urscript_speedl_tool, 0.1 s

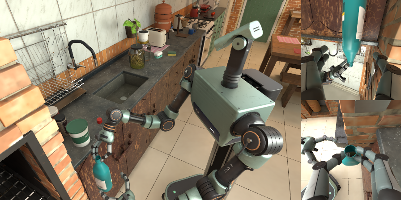R -255 802 559, -31 74 -60, -89 0 46, 20, tips 0 -20 145, 12 19 147, -12 15 146. L -185 904 474, -68 7 73, -73 0 -68, 111, tips 0 64 146, 12 -64 147, -12 -64 147. Camera 1025, 0 61 79, 100 -1 0

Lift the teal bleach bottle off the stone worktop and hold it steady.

speedl(in_tool([0.000, 0.000, 0.000, 0.00, 0.00, 0.00]), a=5) # right
rq_move(244) # right
set_thumb([0.000, 0.000, 0.000]) # right
set_index([0.000, 0.000, 0.000]) # right
set_middle([0.000, 0.000, 0.000]) # right
speedl(in_tool([0.000, 0.000, 0.000, 0.00, 0.00, 0.00]), a=5) # left
rq_move(31) # left
set_thumb([0.000, 0.000, 0.000]) # left
set_index([0.000, 0.000, 0.000]) # left
set_middle([0.000, 0.000, 0.000]) # left
